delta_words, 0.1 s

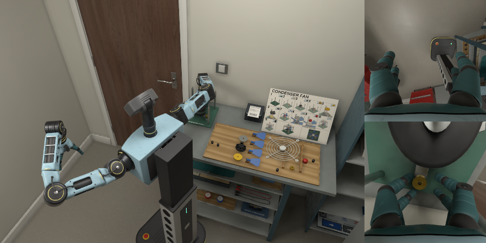R 98 1416 1692, -3 99 -12, -100 -2 8, 38, tips 19 -29 132, 19 25 131, -19 26 131, -19 -26 131. L -623 1142 957, 0 100 0, 64 0 77, 112, tips 19 66 131, 19 -66 131, -19 -66 131, -19 66 131. Base. Camera 1457, -2 69 73, 100 4 0

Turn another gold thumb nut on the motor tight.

R right 22 up 1 near 4 tipnear 1 tipright 2 close 4t500504499i500500500m500500500r500500500 L left 1 near 1 tipaway 0r500500500 B500500500
